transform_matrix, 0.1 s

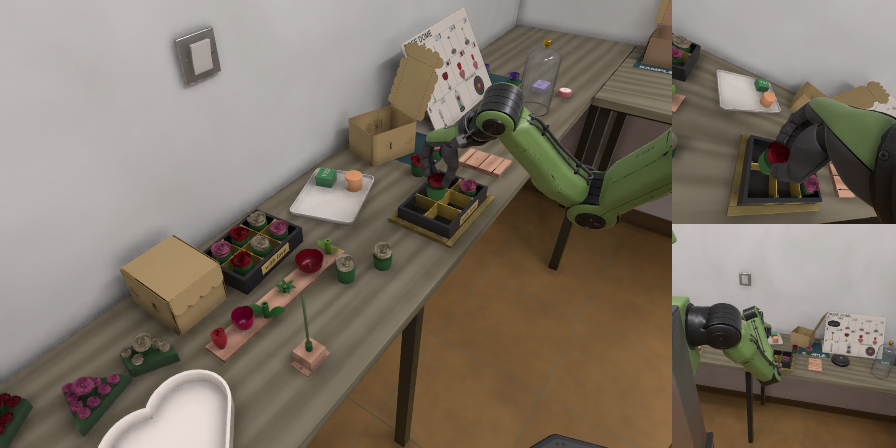R 484 -323 149, 3 -3 -100, 75 -66 5, 31, tips 15 24 125, 24 69 125, 6 71 125, -10 40 64. Base. Camera 397 540 723, 27 -73 -63, -95 -31 -4
matrix: 0.658 0.752 0.035 0.484 0.753 -0.657 -0.035 -0.323 -0.004 0.049 -0.999 0.149; gripper: 0.031; thumb: 0.015 0.024 0.125; index: 0.024 0.069 0.125; middle: 0.006 0.071 0.125; ring: -0.010 0.040 0.064
base: 0.000 0.000 0.000

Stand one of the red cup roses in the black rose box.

matrix: 0.657 0.754 0.032 0.486 0.754 -0.656 -0.034 -0.322 -0.004 0.046 -0.999 0.149; gripper: 0.028; thumb: 0.015 0.026 0.124; middle: 0.006 0.070 0.125
base: -0.008 0.000 -0.038
